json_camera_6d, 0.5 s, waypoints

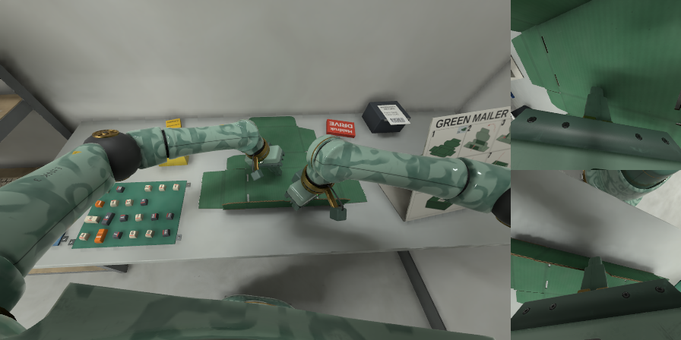R 115 95 537, -14 56 81, -81 41 -42, 0. L 77 7 667, 51 48 71, -82 3 57, 0. Base. Head 6 54. Camera 560, 0 -59 -81
{"right": {"position": [0.115, 0.095, 0.537], "rotation": [0.573, 0.716, -0.398, -0.808, 0.411, -0.423], "gripper": 0.000}, "left": {"position": [0.077, 0.007, 0.667], "rotation": [-0.250, 0.877, -0.410, -0.823, 0.031, 0.568], "gripper": 0.000}, "base": [0.000, 0.000, 0.000], "head": [0.105, 0.944]}

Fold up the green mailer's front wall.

{"right": {"position": [0.112, 0.060, 0.584], "rotation": [0.191, 0.878, -0.439, -0.911, -0.009, -0.413], "gripper": 0.000}, "left": {"position": [0.077, 0.014, 0.673], "rotation": [-0.256, 0.871, -0.419, -0.826, 0.028, 0.563], "gripper": 0.000}, "base": [0.000, 0.000, 0.000], "head": [0.105, 0.944]}
